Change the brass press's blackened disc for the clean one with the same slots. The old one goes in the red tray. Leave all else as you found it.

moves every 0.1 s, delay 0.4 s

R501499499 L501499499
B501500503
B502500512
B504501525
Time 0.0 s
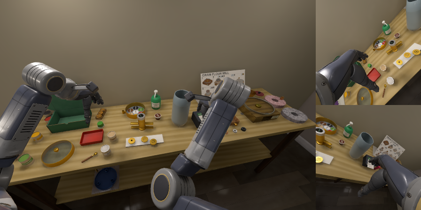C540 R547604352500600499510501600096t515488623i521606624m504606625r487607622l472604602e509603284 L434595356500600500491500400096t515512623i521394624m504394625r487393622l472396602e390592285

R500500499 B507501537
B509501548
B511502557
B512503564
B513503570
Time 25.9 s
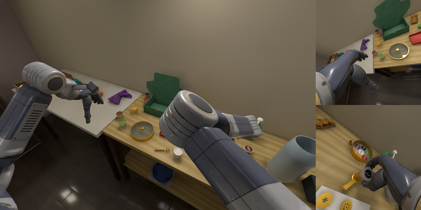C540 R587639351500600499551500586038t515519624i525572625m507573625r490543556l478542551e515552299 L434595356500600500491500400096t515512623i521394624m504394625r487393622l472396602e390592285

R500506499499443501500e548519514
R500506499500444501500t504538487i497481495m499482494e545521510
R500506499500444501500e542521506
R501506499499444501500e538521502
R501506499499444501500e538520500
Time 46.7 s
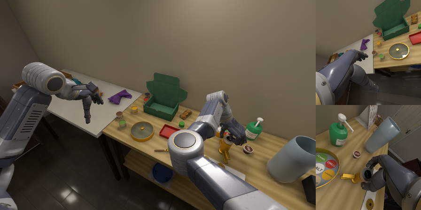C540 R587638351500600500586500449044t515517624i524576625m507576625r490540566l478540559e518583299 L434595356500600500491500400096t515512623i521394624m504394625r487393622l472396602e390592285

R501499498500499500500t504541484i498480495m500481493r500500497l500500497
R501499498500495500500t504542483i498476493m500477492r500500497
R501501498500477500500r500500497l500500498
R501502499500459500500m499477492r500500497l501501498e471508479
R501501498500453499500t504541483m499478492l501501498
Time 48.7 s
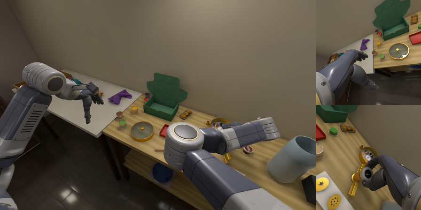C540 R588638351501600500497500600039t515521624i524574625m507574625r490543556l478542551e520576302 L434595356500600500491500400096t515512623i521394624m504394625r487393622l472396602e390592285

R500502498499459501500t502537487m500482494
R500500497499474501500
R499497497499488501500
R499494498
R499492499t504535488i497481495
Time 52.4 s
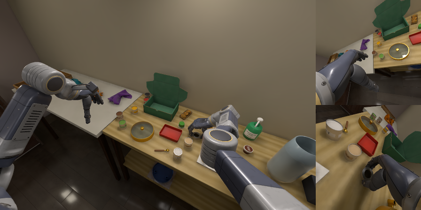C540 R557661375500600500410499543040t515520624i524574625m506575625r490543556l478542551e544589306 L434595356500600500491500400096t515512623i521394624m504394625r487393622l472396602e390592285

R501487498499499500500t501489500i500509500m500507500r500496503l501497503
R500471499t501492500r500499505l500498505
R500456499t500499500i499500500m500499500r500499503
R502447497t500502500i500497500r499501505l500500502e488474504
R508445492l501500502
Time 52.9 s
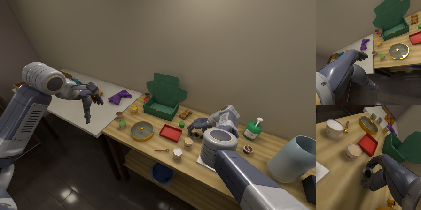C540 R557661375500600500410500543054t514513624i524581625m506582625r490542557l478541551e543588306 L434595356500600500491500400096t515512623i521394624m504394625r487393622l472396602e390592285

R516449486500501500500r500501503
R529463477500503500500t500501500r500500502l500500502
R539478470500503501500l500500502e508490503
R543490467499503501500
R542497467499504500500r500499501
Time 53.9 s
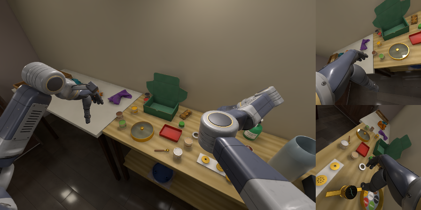C540 R577627359499600500412499548057t515511624i524582625m506582625r490541565l478539559e540574308 L434595356500600500491500400096t515512623i521394624m504394625r487393622l472396602e390592285

hold
hold
hold
R500506499t500504500i500498500m500498500e501500500
R500513499t500512499i499494500m500494499r500500498l500500499e500503499
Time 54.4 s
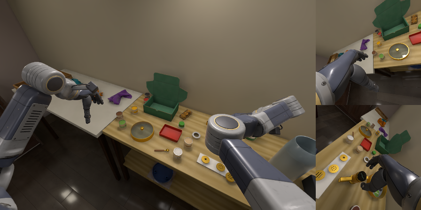C540 R587630351499600500414499551057t515511624i524582625m506582625r490540566l479539559e545577309 L434595356500600500491500400096t515512623i521394624m504394625r487393622l472396602e390592285

R500515499500501499500t500505500i500497500m500498500r501500500l499500500
R500514499t500498500i500501500r500500501l500500501
R500511499500500500500i500502500r500500501l500500501
R501508499m500501500
R501504499
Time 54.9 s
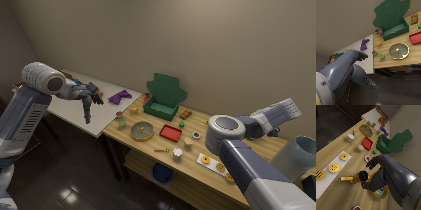C540 R587634351500600500414500551046t515518624i523579625m506579625r490540565l479539559e545578309 L434595356500600500491500400096t515512623i521394624m504394625r487393622l472396602e390592285

hold
hold
hold
Rt500505500i500492500m500492500
Ri500490500m500490500
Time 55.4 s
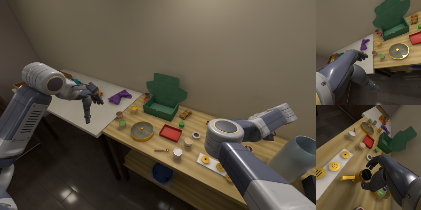C540 R587638351500600500414500551052t515514624i523580625m506580625r490540566l478539560e545581308 L434595356500600500491500400096t515512623i521394624m504394625r487393622l472396602e390592285

Rt500505500i500495500m500495500
Rt500504500i500496500m500496500
Rt500504500
hold
Rt500501500
Rt501515497i499492498m500493497r500500498l501500498
Rt502530491i498485496m500486495r500500497l501500497
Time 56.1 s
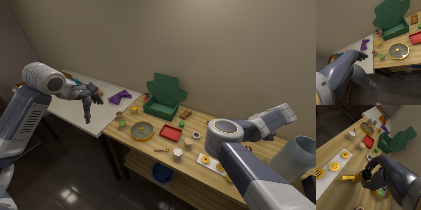C540 R587638351500600500414500551037t515519624i523572625m506572625r490540566l478539560e545581308 L434595356500600500491500400096t515512623i521394624m504394625r487393622l472396602e390592285

Rt503534489i498483495m500484494r500500497
R500494499t503529491i499485496m499486495r500500497l501500497
R500483500t502526492r500500497
R490478504t502521494i499488497m500489497r500500497l501500498
R473480510t501515496i498491498m500492498r500500497l500500498e479488499
R458487516t501511498i498493499m500494499l500500498e471490497
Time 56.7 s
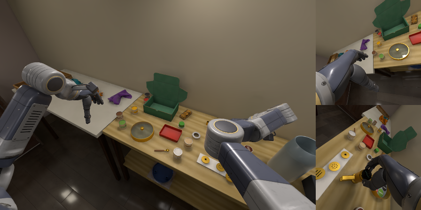C540 R587638351500600500414500551032t515523624i523570625m506569625r490540563l479539557e545581308 L434595356500600500491500400096t515512623i521394624m504394625r487393622l472396602e390592285

R451494520t501508499i499495499m500496499r500501497l500500498e468493494
R449498521t501506499i500496499m500497499l500501498e471497493
R449499521t501505499i500497499m500498499l500501499e472498491
R449500521t501504499r499501501l500501500e475498491
R448500521t501508499m500497499l500501501e478498491
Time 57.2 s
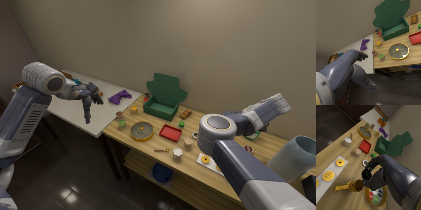C540 R574629357500600500414500551033t515522624i524569625m506569625r490540559l479539554e533575307 L434595356500600500491500400096t515512623i521394624m504394625r487393622l472396602e390592285

R448499521t501513498i499494499m500495499e482499492
R449499521t501519496i499491498m500492498r500501499l500501500e485497493
R450502520t501519495i498490498m500491497l500501499
R451506520t501517496r500501498
R460517517t501514497i499492498m500493498r500501498l500500499
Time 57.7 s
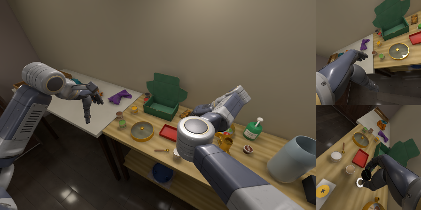C540 R545630370500600499414501551034t516521624i524570625m506569625r490541558l478541553e520574302 L434595356500600500491500400096t515512623i521394624m504394625r487393622l472396602e390592284

R474532510t501512497l500500499
R488540504t501511498i499493499m500494498e508517501
R497538501t501510498i499494499m500495498
R502530499
R502523498t500510499i499495499m500496499
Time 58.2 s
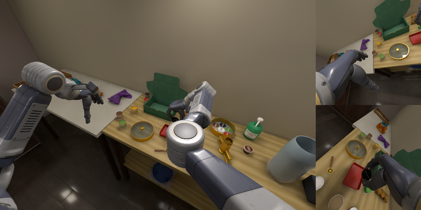C540 R520635381501600499414501551033t515522624i524569625m506569625r490543556l478542552e517578300 L434595356500600500491500400096t515512623i521394624m504394625r487393622l472396602e390592285

R501514499
R501505499
Rt501508499
R501499498t501506499i500496499m500497499r500500501l501500501
Rt501505499i500497499r500499502l501499502
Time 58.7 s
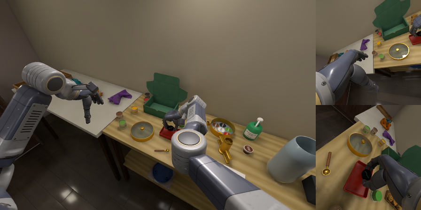C540 R518653381500600499414501551034t515521624i524569626m506569625r490543556l478542551e521585300 L434595356500600500491500400096t515512623i521394624m504394625r487393622l472396602e390592284

Rt501504499m500498499r500499503l501499503
Ri500498500m500499500r500499503l501499503
R504504497t500507499i499497500m500498500r500499503
R506509495t500511498i499495499m500496499r500500501
R505512496t501513498i499493498m500494498r500501498l500500498
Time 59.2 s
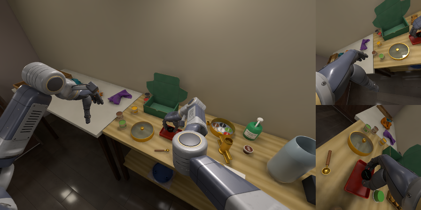C540 R518654381500600500414500551034t515520625i524569625m506569625r490542558l478541553e521585300 L434595356500600500491500400096t515512623i521394624m504394625r487393622l472396602e390592285

R502513498t501510498i499494498m500495498
R500510499t501509499i499495499m500496499r500501497
R500507499t501508499i499496499l500501499
R501503498t501509498i499495499l500501499
Rl500501499
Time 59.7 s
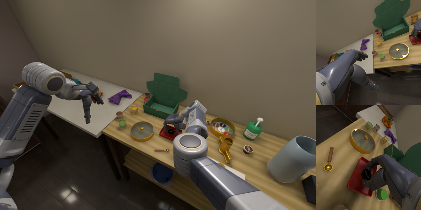C540 R520659380500600500414500551033t515521624i524569625m506569625r490542559l479540553e522588300 L434595356500600500491500400096t515512623i521394624m504394625r487393622l472396602e390592285

Rt501508499i500496500
Rt501510498i500495499
Rt501513498i499494499m500494498
R501501499t501511498i499494499m500495498r499500499e504507499
Rt501510499i499495499m500496499l500500499e505513497
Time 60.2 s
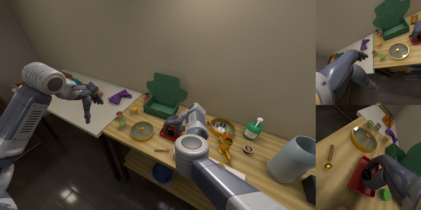C540 R520661381500600500414500551034t515521624i523569625m506569625r490543557l478542552e523589300 L434595356500600500491500400096t515512623i521394624m504394625r487393622l472396602e390592285

Rt500509499e506517496
R501500499501500500500t500508499i500496499m500497499l501500500e506518495
Rt500506499i500497499r500500501l501500501e507517495
Rt500505499m501498499r500500502l501499502e509516496
Rt500504499r500499503l501499503e511515498
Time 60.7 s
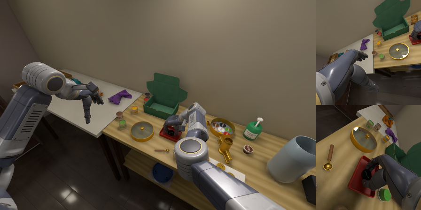C540 R520660381500600500414500551034t515521625i524569626m506569625r489542556l478542551e524593299 L434595356500600500491500400096t515512623i521394624m504394625r487393622l472396602e390592285

Rt500505499r500499503e512514498
Rt501510498i499495499m500496499r500499501e514514498
Rt501515497i499493499m499494498r500500499l500500499e515513498
R500499499t501517497i499492499m499493498r500501498l500501498e515511499
Rr500501497e515510499
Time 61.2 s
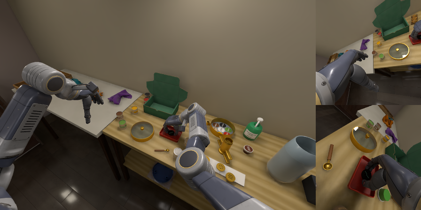C540 R520661381500600500414500551034t515520624i524569625m507569625r490542559l479541554e528602296 L434595356500600500491500400096t515512623i521394624m504394625r487393622l472396602e390592285

Rt501514497l500501498e516509500
Rt501511498i499494499m500495499r500501498e517507500
Rt501508499i499495499m500496499e516506500
Rt501506499i499496499m500497499r500500501e516505501
R500499499t501505499i499497499l501499501e517504501
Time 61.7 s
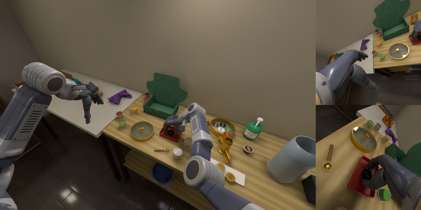C540 R520661381500600500414500551033t515522624i524569626m506569625r490542557l478542552e535608294 L434595356500600500491500400096t515512623i521394624m504394625r487393622l472396602e390592285

Rt501504499m500498499r500499503l501499503e517502501
Ri500498500r500499503l501499503e517501502
Rt500507499i500497499r500499503l501499503e517500502
R501499499500499501500t500511498i499495499m500496499r500500501l500500501e517499502
Rt501514498i499493499m500494499r500501498l500501498e517497503
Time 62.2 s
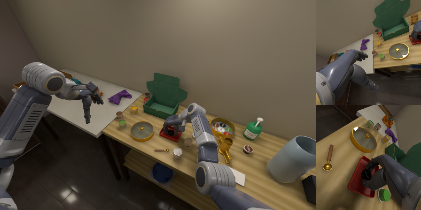C540 R520661380501600500414501551034t516520624i524569626m506569625r490542558l478541552e544612293 L434595356500600500491500400096t515512623i521394624m504394625r487393622l472396602e390592285

R500498499m500494498l500501498e516496503
Ri499493498r500501497l500501498e516496502
Rt501510498i499494498m500495498r500501498l500501498e516495503
Rt500507499i499496499m500497499r500500498e515494503
Rt500506499i499497500m500498500r500499500l501500500e514492504
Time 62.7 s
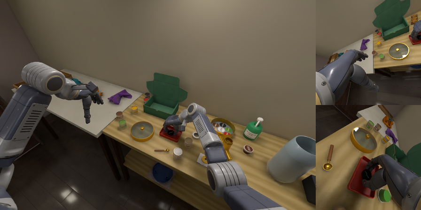C540 R520661381500600500414500551033t515521624i524569626m506569626r490542559l478541553e552612294 L434595356500600500491500400096t515512623i521394624m504394625r487393622l472396602e390592285

R500499499t500505499r500499502l501499502e514491504
Rt500503500i500498500m500499500r500500501l500499501e511493503
Rt501500500i500499499m500499499r500501499l499501499
R501499498t500499500i500501499m500501499l500501499
Rt500498500i500503500m500503500
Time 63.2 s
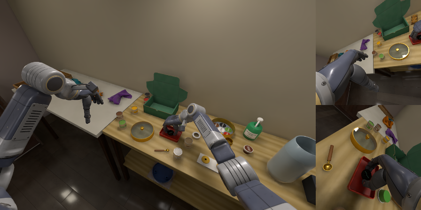C540 R520661381500600500414500551034t515521625i523570626m506570626r490542557l478542552e560609295 L434595356500600500491500400096t515512623i521394624m504394625r487393622l472396602e390592285

Rt500497500i500504500m500504500
R500499499500499500500t500493500i500509500m500509500r500499502l500499501
R500491499i500509500m500509500r500498503l501498504
R501477499r500499503l500499504
R505463495501498500500r500497504l501498504
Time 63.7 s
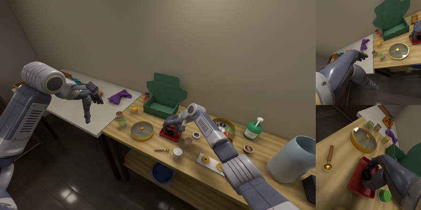C540 R520661380500600500414500551040t515518625i524572626m506572625r490543557l478542552e563608295 L434595356500600500491500400096t515512623i521394624m504394625r487393622l472396602e390592285

R511455487500495500500r500498504l501498503
R522462477500491500500l501499503
R534479466500486500500r500500502e528507486
R541494458499483500500r500500502
R543499455499481500500l500500501
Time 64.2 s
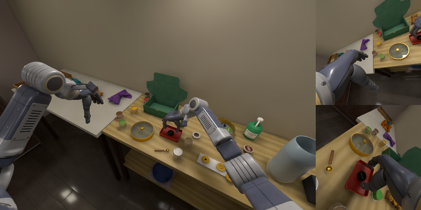C540 R521649379500600501412500548054t515512625i524581626m506581625r490540561l479540556e566607296 L434595356500600500491500400096t515512623i521394624m504394625r487393622l472396602e390592285

R543501455499481500500e527509477
R543501456499481500500r500501501e526507477
R543501456499481500500e522507477
R542500455499481500500e519507478
R542500455499481500500e524501477
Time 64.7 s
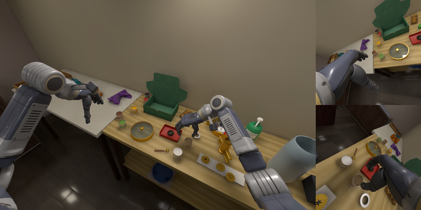C540 R542641357500600501402500518055t515512625i524581626m506581625r490539565l479539559e582613284 L434595356500600500491500400096t515512623i521394624m504394625r487393622l472396602e390592285

R542500456500481500500e533492474
R542500457500481500500e538484472
R541501457499482500500e537481472
R536506463499484500500e531481475
R527513472499488500500e523484479
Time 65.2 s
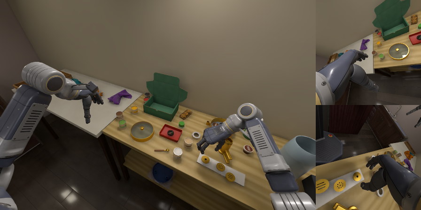C540 R565641333500600501401500483055t515512625i524581626m506581625r490540566l479539559e596615270 L434595356500600500491500400096t515512623i521394624m504394625r487393622l472396602e390592285

R517519483499493500500e515488486
R507521492e509491494
R501517497e505494498
hold
R500501500
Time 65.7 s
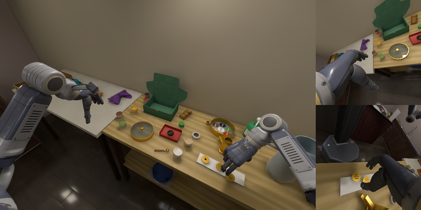C540 R580645317500600501409500460055t515512625i524581626m506581625r490540566l479539559e609608258 L434595356500600500491500400096t515512623i521394624m504394625r487393622l472396602e390592285

hold
hold
R500499499
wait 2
R499499499
hold
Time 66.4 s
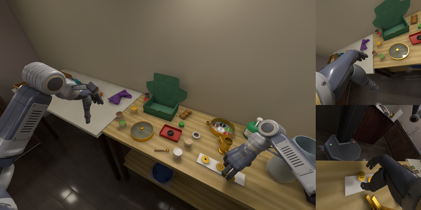C540 R581651316500600500409500459055t515512625i524581626m506581625r490540566l479539559e612605256 L434595356500600500491500400096t515512623i521394624m504394625r487393622l472396602e390592285

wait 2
R501506499t500501500i500499500e502496501
R502513499e504493501
R502515499
R501515499
R500513499
R500509500
R500504499
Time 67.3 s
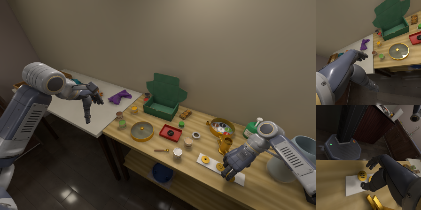C540 R582654316500600500409500459054t516512625i524581626m506581625r490540566l479539559e613604256 L434595356500600500491500400096t515512623i521394624m504394625r487393622l472396602e390592285

R500501499
hold
Rt499501500
hold
hold
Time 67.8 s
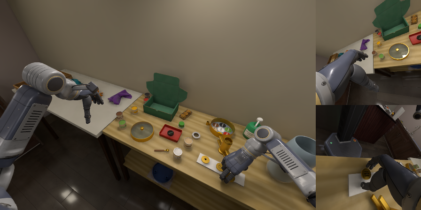C540 R582660316500600500409500459054t515512625i524580626m506581625r490540566l479539559e612606255 L434595356500600500491500400096t515512623i521394624m504394625r487393622l472396602e390592285

Rt500508500i500492500m500491500
Rt500504500i500498500m500498500
Rt501519497i499491499m500491498r500500498l500500499
Rt503535490i499483496m500484495r500500497l501500497
Rt505543482i498477493m499478492
Rt504537484i498477493r500500497l501501497
R500493499t504537484i497476493m500480493r500500497l500500497
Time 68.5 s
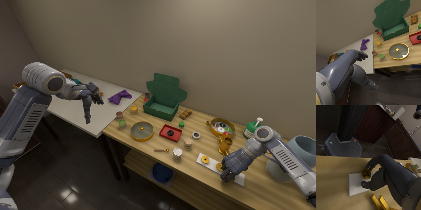C540 R582660316500600500409500459045t515517625i524576626m506576625r490540566l479539559e612606256 L434595356500600500491500400096t515512623i521394624m504394625r487393622l472396602e390592285

R500483499t504535485m501481493
R500470499t503531488i497481495m501484495r499500497l500500498
R500456499t502525492i498485497m500488497l500501498e513476504
R500449504500503500500t501517495i498489498m500493498r500501497l500501498e516467507
R501449512500509500500t501511497i498492499m500495499l500501498e511470510
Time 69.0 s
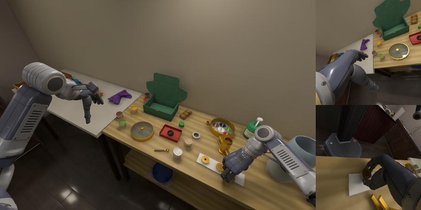C540 R582657316500600500409500459031t515526624i524572625m506571624r491540561l479539554e612605255 L434595356500600500491500400096t515512623i521394624m504394625r487393622l472396602e390592285

R503457524499517500500t500507498i498494499m500496499r500501498e504479514
R506471539499528500500t500505499i499495499m500498499r499501499l500501499e499486517
R507485548500534501500t500507499i499494499m500497499e497491516
R507494549501534501500t501514497i499491498m500495498r500502500l500501500e495496515
R507498544501531500500t502521494i499488497m500492497e493502513
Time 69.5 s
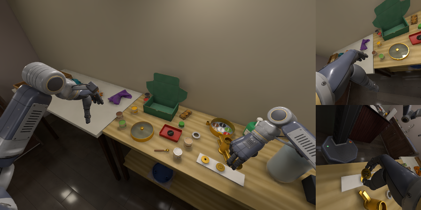C540 R583632322500600500404500472033t515524624i524573625m506571625r490541557l478541552e618591259 L434595356500600500491500400096t515512623i521394624m504394625r487393622l472396602e390592285

R506500537500527499500t502521494m500491498r500501499
R504503527500521500500t502522494i498487497m500491498
R503506517501514500500t502521494
R502507509501507499500t502519495i498488498
Rt502518496i498489498m500492498
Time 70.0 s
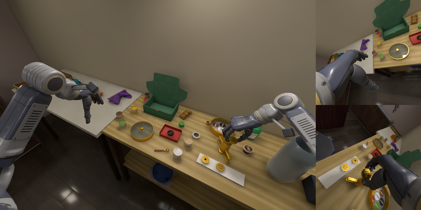C540 R586628346500600499405500530032t515524624i524572625m506571624r490543556l478542551e615589267 L434595356500600500491500400096t515512623i521394624m504394625r487393622l472396602e390592285

Rt502517496m500493498
R500499499501500500500t502515496i498490498m500494498
R500499499t501513497i499492498m501495499
R501503498t501510498i499493499m501497499
R503509496
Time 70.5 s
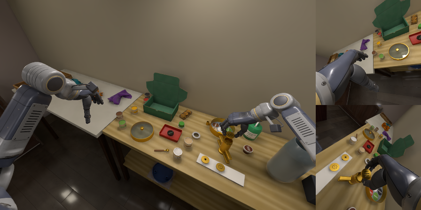C540 R587630351500600499409500542032t515524624i524572626m506570625r490543556l478542551e614590268 L434595356500600500491500400096t515512623i521394624m504394625r487393622l472396602e390592285

R504514496t501510498
R502515497t500509498
R500513498
R500509499i499494498
R500505499t501509498
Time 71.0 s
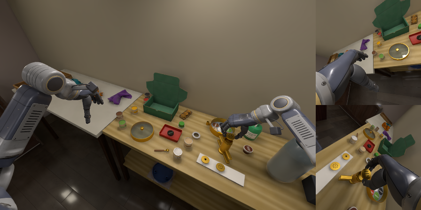C540 R588633351500600500409500542033t516524624i524572626m506571625r490543556l478542551e614592267 L434595356500600500491500400096t515512623i521394624m504394625r487393622l472396602e390592285

R500502499t502511498i499493499
Rt502515497i499491499m500494499
Rt502521495i498488498m500492498
Rt502519495i498489497
R500500499t501510498i499494499m500496499
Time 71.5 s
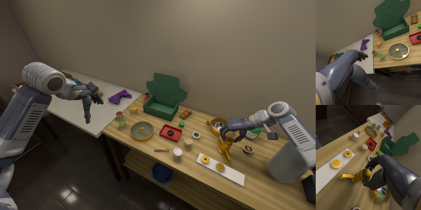C540 R588638350500600500409500542033t515523624i524572625m506571625r490543556l478542551e613595267 L434595356500600500491500400096t515512623i521394624m504394625r487393622l472396602e390592285

Rt500499500i501500500m500501500
Rt500498500i500502500m500502500
R500500499501501500500t500497500i500503500m500503500
Rt500496500i499504500m500504500
R499499499500499500500t500492500i500507500m500508500r500499502l500499501
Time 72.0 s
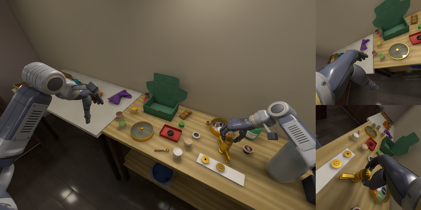C540 R589638351500600500409500542035t516523624i525573626m506571625r490543556l478542551e613595267 L434595356500600500491500400096t515512623i521394624m504394625r487393622l472396602e390592285

R499491499t500488500i500510500m500511500r500497503l500500503
R498479500500499500500r500498506l500499504e503488505
R489476507500500500500m500505500r500499504e501485510
R474482519500502500500r500500503l501498505
R461491528500504500500r500500502l501498503
R456496532500504500500r500500502l501499503
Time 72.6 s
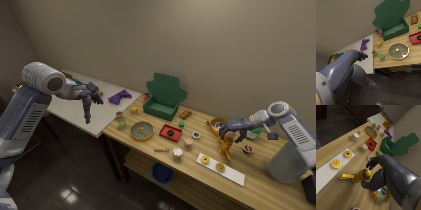C540 R588636351500600500409500542055t515512624i524583626m506582625r490541558l478541553e614593267 L434595356500600500491500400096t515512623i521394624m504394625r487393622l472396602e390592285

R456500532500504500500r500500502e477494532
R457503531500504500500r500500502e475493531
R463513527501504500500r500500502l500500501e475499525
R473528519501503500500e477509517
R485537510e482514509
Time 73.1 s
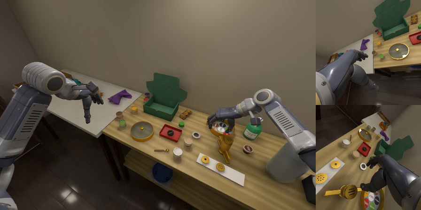C540 R571630364500600500411500546062t515508624i524585626m506585625r490540563l479539558e606588281 L434595356500600500491500400096t515512623i521394624m504394625r487393622l472396602e390592285

R495537503
R500531500
R501524499
R500515498
R500506498
